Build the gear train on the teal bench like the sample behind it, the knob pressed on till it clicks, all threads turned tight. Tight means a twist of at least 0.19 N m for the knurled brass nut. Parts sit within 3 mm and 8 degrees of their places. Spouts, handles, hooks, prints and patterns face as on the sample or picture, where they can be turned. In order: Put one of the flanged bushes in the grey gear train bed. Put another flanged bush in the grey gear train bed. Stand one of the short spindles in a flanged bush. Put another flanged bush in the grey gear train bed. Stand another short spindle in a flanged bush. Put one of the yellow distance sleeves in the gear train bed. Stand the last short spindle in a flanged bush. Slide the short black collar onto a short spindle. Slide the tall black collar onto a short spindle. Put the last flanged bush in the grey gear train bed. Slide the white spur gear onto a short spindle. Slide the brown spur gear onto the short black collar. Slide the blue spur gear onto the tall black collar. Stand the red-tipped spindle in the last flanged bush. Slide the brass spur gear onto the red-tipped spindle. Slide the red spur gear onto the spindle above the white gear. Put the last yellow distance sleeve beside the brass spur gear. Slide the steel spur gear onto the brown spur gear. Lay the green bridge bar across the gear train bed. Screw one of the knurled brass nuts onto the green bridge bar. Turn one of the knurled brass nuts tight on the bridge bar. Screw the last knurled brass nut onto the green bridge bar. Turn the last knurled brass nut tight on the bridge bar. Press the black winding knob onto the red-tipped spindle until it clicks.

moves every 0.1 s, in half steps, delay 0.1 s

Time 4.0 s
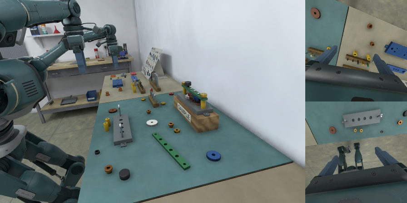C522 R427527419500600500531500405110e404486349 L435543526500600500468500595110e362500542

hold
R500494500 L500494500
R500480500e500482500 L500480500e500482500
R500466500e500464500 L500464500e500464500
R500460500e501456498 L500460500e499456502
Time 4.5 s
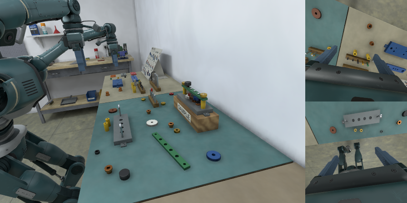C522 R427523419500600500531500405110e403483349 L435539526500600500468500595110e362496542

R500468500e501464498 L500470500e499464502
R500484500 L500484500
L500496500
hold
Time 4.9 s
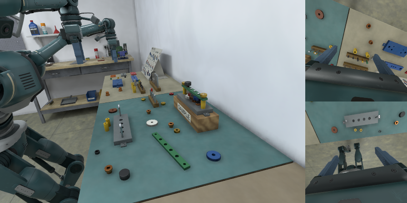C522 R427519419500600500531500405110e404478349 L435535526500600500468500595110e362492542

hold
hold
hold
B505499494
B514496482
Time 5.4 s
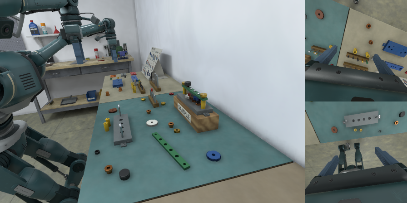C522 R427519418501600500531500405110e404478348 L435535526500600500468500595110e363492542

B526492466
B536488452
B545484441
B551482432
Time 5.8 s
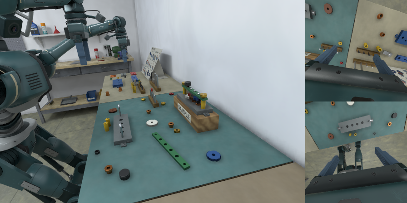C522 R440519405501600500518500402110e407478338 L462535510500600500481500598110e393492536

B554481428
B555481427
B553481430
B547483437
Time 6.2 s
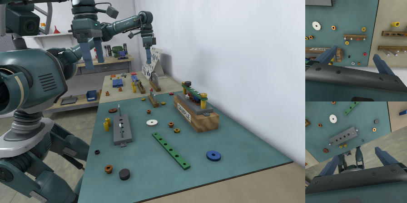C522 R457519379500600500496500400110e410478321 L500535477500600500503500600110e438492517

B540486447
B532489457
B521493472
B509497487
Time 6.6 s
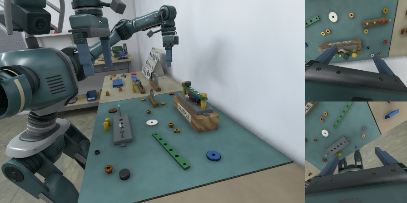C522 R464519361500600501483501401110e409478310 L520535453500600500516500599110e463492501

hold
hold
hold
hold
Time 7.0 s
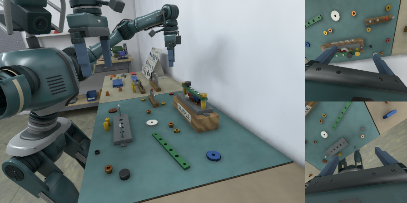C522 R463519361501600500483500401110e409478310 L520535453500600500516500599110e463492501

hold
hold
R499520492500514500460 L507510516500492500460
R500542482500530500460 L518522535501482498460
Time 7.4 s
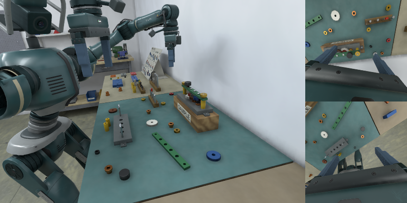C522 R463520360501600500479500402107e409479309 L520536454500600500514500599106e463492501

R500566474500548500460 L528534554503472497460
R501580467500558500460e485522475 L535540567503466497460
R499590463500564500460e483524473 L539546573503462497460
R499590460500566500460e490536468 L539548576503462497460
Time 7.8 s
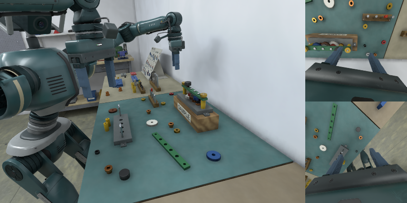C522 R463536353501600500443500418071e406483304 L527544467502600502490498600070e464496506

R500592462500568500468e497546466 L539546573503462497500
R499590463500566500500e499554466 L538546574503462497500
R499588466500564500500e501558467 L539546573502462494500
R500580469500558500500e501558470 L538548574502462494500
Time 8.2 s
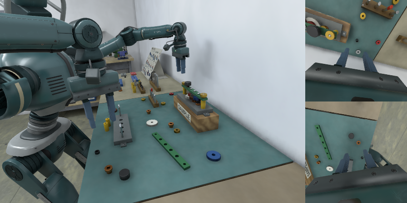C522 R463556345500600500411500454039e406494297 L536554482504600504463498593039e465502509

R500562477500546500500e499544479 L538552574501462496500
R501542486500532500500 L539558573501464496500
R499522494500518500500 L537566571502464494500
L537574569502464494500
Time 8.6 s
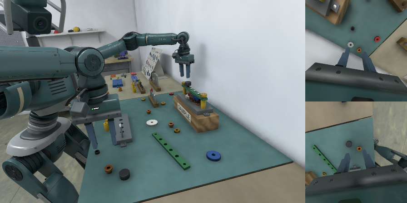C522 R463566342500600500402500479039e406501294 L544566498505600506439498579039e467510508

L530582555501470496500
L523584542501478496500
R500500500 L514570524500488497500
L507550511
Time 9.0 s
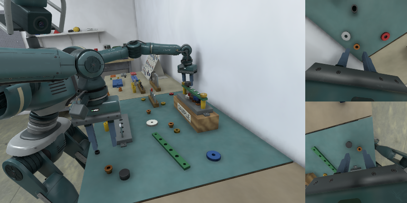C522 R463566342500600500402500479039e406501294 L549583508506600508426500567039e471520505

L502526501
L500508500501500498500
L500500500
hold
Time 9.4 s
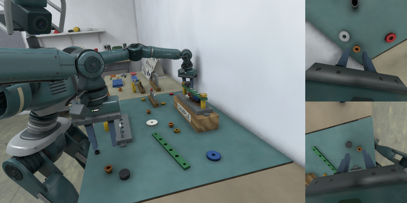C522 R463566342500600500402500479039e406501294 L549587508507599508426500567039e471522505

L500502500
L498510499
L496520499
L497522500
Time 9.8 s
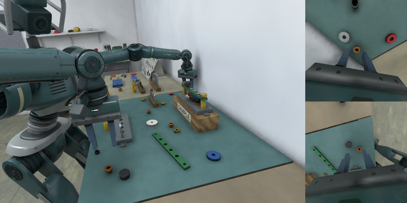C522 R463566342500600500402500479039e406501294 L549589508507599508426500567039e471523505

L500518500
L501512498
L500508500
hold
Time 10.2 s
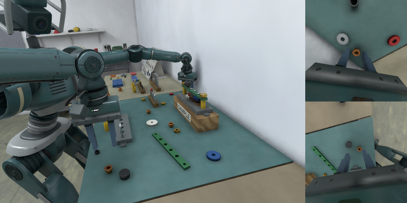C522 R463566342500600500402500479039e406501294 L549592508507599508426500567039e471524505

hold
L500500500500500500461
hold
hold
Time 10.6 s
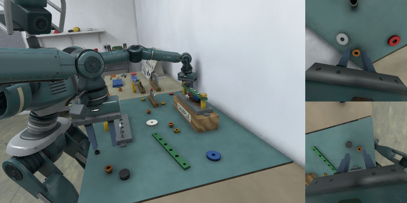C522 R463566342500600500402500479039e406501294 L549592508507599508426500567027e471524505

hold
hold
hold
L498496499
L497476497500496500500
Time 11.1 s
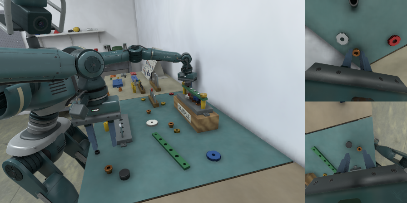C522 R463566342500600500402500479039e406501294 L549592508507599508426500567023e471524505

L492452494500492500500
L478432480499486502500
L463428463499482502500e475438531
L446438446499478502500
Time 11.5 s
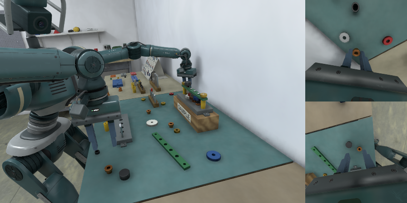C522 R463566342500600500402500479039e406501294 L546581505506599508421500561023e467515510

L431456433499478502500
L422472424499478502500
L421484420499478502500
L421494420499478502500e482492522
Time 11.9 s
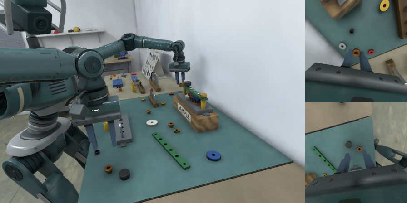C522 R463566342500600500402500479039e406501294 L531572490505600508412500548023e461506518

L419498419499478502500e487496516
L419502419499478502500e492488504
L422500419499478502500
L420500417499476502500
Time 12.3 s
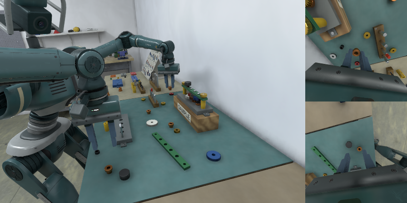C522 R463566342500600500402500479039e406501294 L514572473504600509406500533023e458503519

L421500420499476502500
L421500420500478500500
L421500420502478501500
L421500420500478503500e516474459
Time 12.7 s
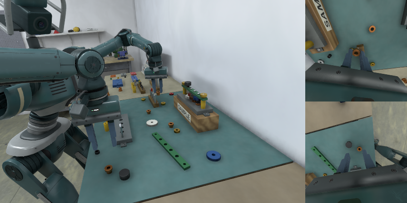C522 R463566342500600500402500479039e406501294 L496572456502600509401500517023e460500514

L421500420499478502500e516472451
L421500420500476500500e517474447
L419500419500476500500e518476437
L421502420500478500500e517476431
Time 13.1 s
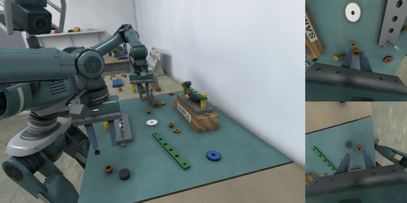C522 R463566342500600500402500479039e406501294 L479572439500600510400500500023e464494502

L422504421499478502500e515478425
L425508424500478500500
L430514430500480500500
L449520448500484500500
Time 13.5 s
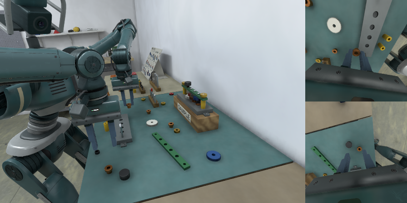C522 R463566342500600500402500479039e406501294 L462573423499599510401500485023e466490485

L468522469499488502500
L486516486
hold
hold
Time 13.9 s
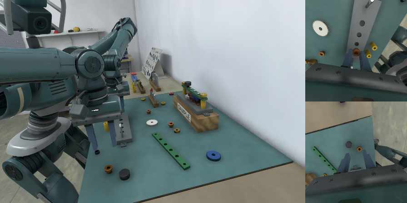C522 R463566342500600500402500479039e406501294 L456577417497600510403499478023e467491479

hold
L502522501
L503542500
L501546498501500498500
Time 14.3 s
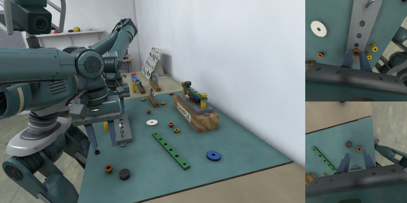C522 R463566342500600500402500479039e406501294 L456581417497599510403499478023e469493478

L500536500
L500526500
L500518500
L500512500
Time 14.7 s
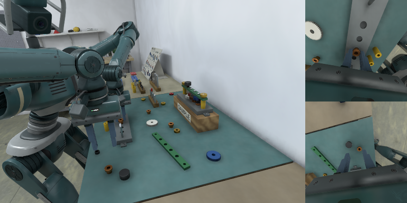C522 R463566342500600500402500479039e406501294 L456587417498599510403500478023e470496476

L500510500
hold
hold
hold
L502512501
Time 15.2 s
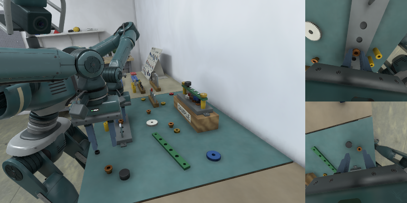C522 R463566342500600500402500479039e406501294 L456588417498599510403500477023e470496475

L502518501
L500522500
L500526500
L502528501
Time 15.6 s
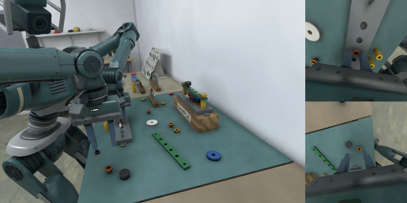C522 R462566342500600500402500479039e406501294 L456589417498599510403501478023e471497475

L502526501
L502526501
L502530501
L502532501
L502534501
R504502498500500500500
L502532501
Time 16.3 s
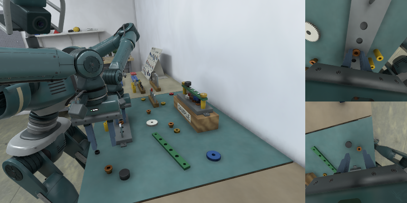C522 R462566342501600500402501479039e406501294 L456590417498599510403501477023e471497474

R503500500 L502522501
L502512501e500500497
L500504500
L500500500
L500498500
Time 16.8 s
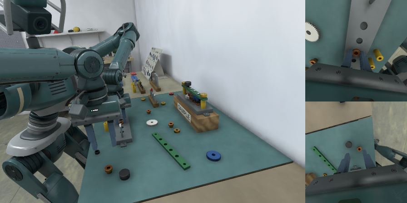C522 R463566342500600500402500479039e405501294 L456590417498599510403501477023e470496474

hold
hold
R495524509 L500498500499500502510
R489548517 L502496501
R484570526e521532496 L507482511
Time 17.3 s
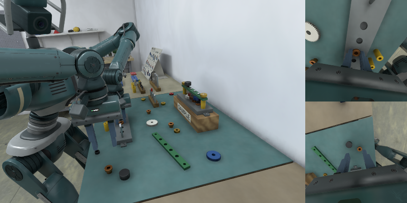C522 R462569343500600500402500479039e407502294 L456590417498599510403500477028e470496475

R480580530e525536497 L514468524499502502493
R483570525e523524503 L529462550497500500500
R490550515 L545464575496500499500
R497526507 L550470587
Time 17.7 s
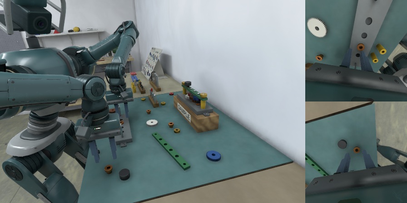C522 R459584348500600500402500478039e412508294 L461583425498600508403500477025e467494490

L552474591497500497500
L552478591497500497500e459504601
L554480593497500500500e456510593
L555480591497500500500e453516586
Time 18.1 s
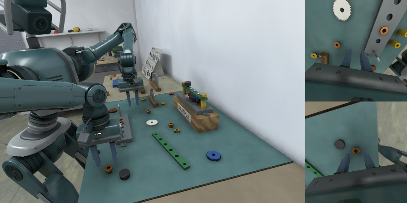C522 R458586349500600500402500479039e412508294 L472577444499600505403500478025e459495512

L553480590496500499500e453534583
L553480590497500497500e455544577
L554484593497500497500e457538563
L553488587
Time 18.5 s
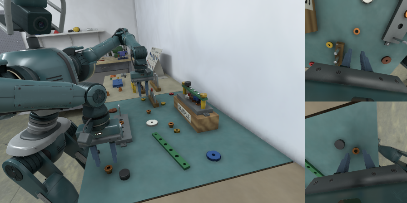C522 R458586349500600500402500479039e412508294 L484573463499600502403500478025e450503529

L548492578498500499500
L533504555498500499500
L518512532
L508510512
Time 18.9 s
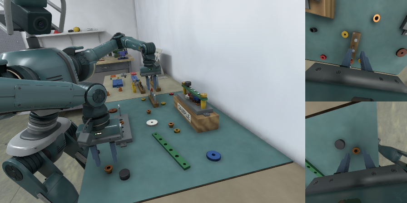C522 R458586349500600500402500479039e412508294 L493573478500600500403500478025e445507535

L503504503500500500500
hold
hold
R501512498
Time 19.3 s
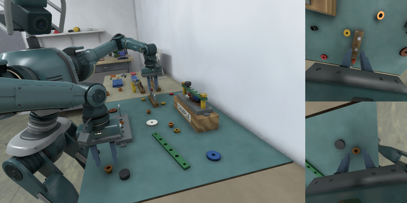C522 R458586349500600500402500479039e412508294 L494574479500600500403500478025e445507535

R503522497e506516499
R501524498e504524495
R500518500e501522493
R500512500 Le502506501
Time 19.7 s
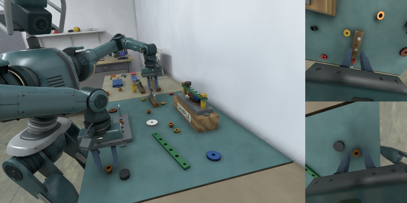C522 R459590349500600500402500478039e413512294 L494573479500600500403500478025e445507535

R500508500
R500506500
hold
hold
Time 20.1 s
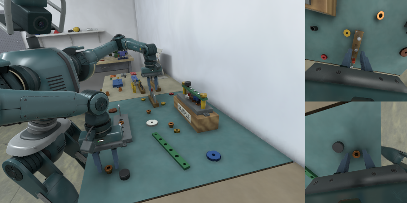C522 R459592348500600500402500478039e413513294 L494574479500600500402500478025e445508535

R500500500498500499462
hold
hold
hold
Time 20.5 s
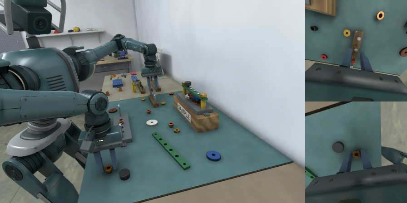C522 R459592348501600499402501479024e413513294 L494574479500600500403500478025e445508535

hold
hold
R500496500
R500480500
R500458503
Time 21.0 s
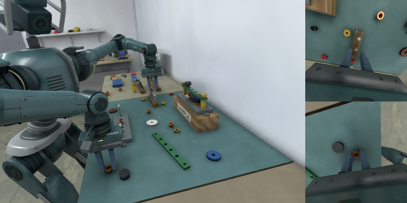C522 R459591348501600499402501478023e413512294 L494574479500600500403500478025e445508535

R500434513
R500416526
R500416544e517452524
R502428561
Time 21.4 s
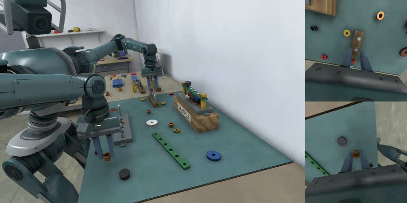C522 R459576352501600499402501479023e413505296 L494574479500600500403500478025e445508535

R501448578
R501466591
R503484598
R502496599e564472573
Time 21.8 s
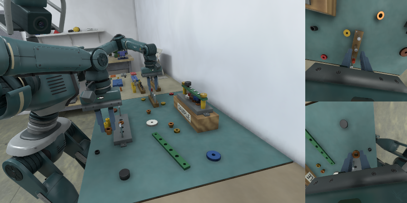C522 R460566370501600499402501479023e426497307 L494574479500600500403500478025e445508535

R500508601503500500500e562478579
R500516598e559488579
R503530585e554502573
R503542569e546510563
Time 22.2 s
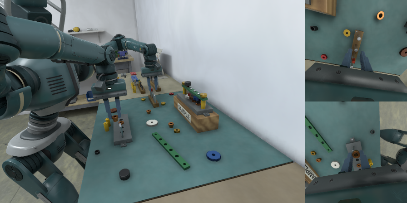C522 R460568391501600499402501479023e439494324 L494574479500600500403500478025e445508535

R502546542
R500536518
R499520504
hold
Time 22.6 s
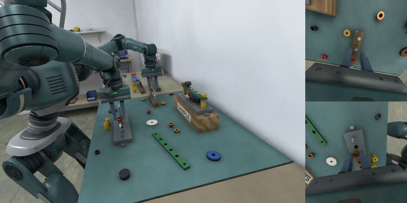C522 R461577399501600500402501479023e444497330 L494574479500600500402500478025e445508535

hold
hold
R501522498
R501542498
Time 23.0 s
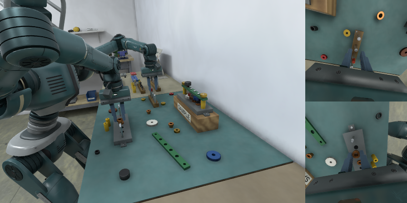C522 R461578399501600500402501479023e444498330 L493574479500600500403500478025e445508535

R500546500
R500538500
R500526500
R501516498
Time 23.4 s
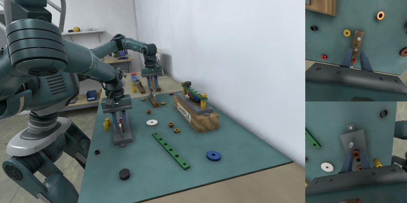C522 R461587399501600500402501479023e447502331 L494574479500600500403500478025e445508535

R500512500
R500512500
hold
hold
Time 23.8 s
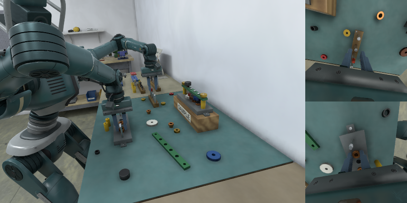C522 R461588399501600500402501479023e447503331 L493574479500600500403500478025e445508535

R500516500
R500522500
R500524500
R500528500
R500530500
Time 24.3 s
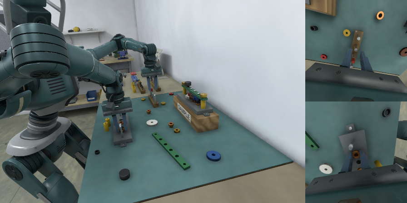C522 R461589399502600500402501478023e447504331 L493573479500600500403500478025e445508535

R500532500
R500530500
R500530500e507510508
R500534500e507510508
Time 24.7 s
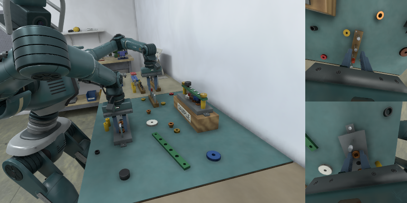C522 R461590399502600500402501479023e448504332 L493573479500600500403500478025e445508535

hold
R500536500
R500534500
R500524500
R498514499
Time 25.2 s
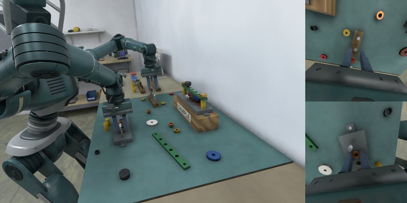C522 R461590399502600499402502479023e448503332 L493574479500600500403500478025e445508535

R500506500
R500502500
R500500500
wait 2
R500500500500500503510
